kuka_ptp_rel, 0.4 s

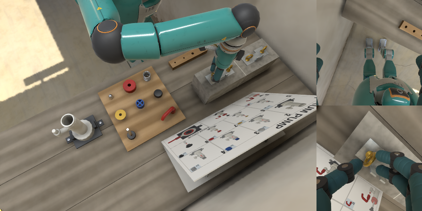R joints 113 62 -79 89 103 -91 -59, 545 -184 985, 0 0 -100, -36 93 0, 18, tips 0 -18 145, 12 17 147, -12 17 147. L joints 170 -23 124 96 60 107 -126, 424 117 1175, 0 0 -100, 0 -100 0, 126, tips 0 75 145, 12 -74 147, -12 -74 147. Torso joints 427. Camera 601 -567 1568, -23 28 -93, 80 60 -1

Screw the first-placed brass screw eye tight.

R: PTP_REL {A1 -2.29, A2 -0.23, A3 3.02, A4 0.19, A5 -1.49, A6 -1.17, A7 -44.41}
L: PTP_REL {A1 -0.27, A2 -0.07, A3 0.15, A4 0.10, A5 0.12, A6 -0.17, A7 -0.02}
SET_torso({t1 1.2})
